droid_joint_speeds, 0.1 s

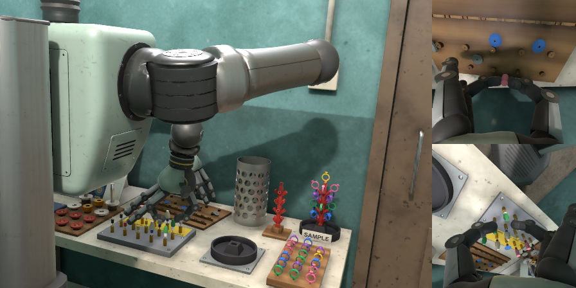R joints 101 31 -115 139 -61 -8 59, 313 -88 83, -4 15 -99, -70 71 13, 21, tips 0 -20 129, 23 103 129, 0 19 131, -23 101 129. L joints 95 2 -123 63 -55 19 55, 635 13 35, 5 -10 -99, 19 98 -9, 7, tips 0 14 128, 23 -84 143, 0 -10 130, -23 -79 145. Torso joints 726. Base. Camera -531 -540 500, 91 36 -22, 38 -92 5

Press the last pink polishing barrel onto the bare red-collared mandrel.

[0.16, 0.80, -0.12, 0.20, -0.10, 0.01, -0.04, 0.83, 0.000, 0.000, 0.000, 0.000, 0.000, 0.000, 0.000, 0.000, 0.000, 0.000, 0.000, 0.000, 0.29, 0.59, 0.18, 1.23, -0.07, -0.38, 0.06, 1.00, 0.000, 0.000, 0.000, 0.000, 0.000, 0.000, 0.000, 0.000, 0.000, 0.000, 0.000, 0.000, 0.000, 0.000, 0.000, 0.00]
